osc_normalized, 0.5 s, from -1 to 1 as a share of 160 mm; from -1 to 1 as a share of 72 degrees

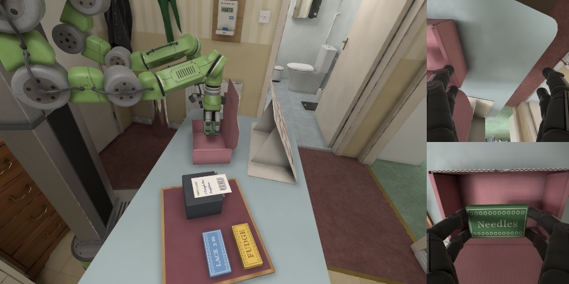R 513 -7 116, 0 -1 -100, -1 100 -1, 85, tips 19 -51 147, 18 50 146, -18 50 146, -18 -51 146. L 499 222 139, 26 0 -96, 0 100 0, 126, tips 19 74 146, 18 -74 147, -18 -74 147, -18 74 147. Base. Camera 428 -687 553, 12 79 -61, 99 -10 6

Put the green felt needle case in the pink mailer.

[0.000, 0.016, 0.003, 0.001, -0.003, -0.001, -0.11, 0.000, 0.000, 0.000, 0.000, 0.000, 0.000, 0.000, 0.000, 0.000, 0.000, 0.000, 0.000, -0.002, 0.001, 0.001, 0.000, 0.000, 0.000, -1.00, 0.000, 0.000, 0.000, 0.000, 0.000, 0.000, 0.000, 0.000, 0.000, 0.000, 0.000, 0.000, 0.000, 0.000, 0.000]
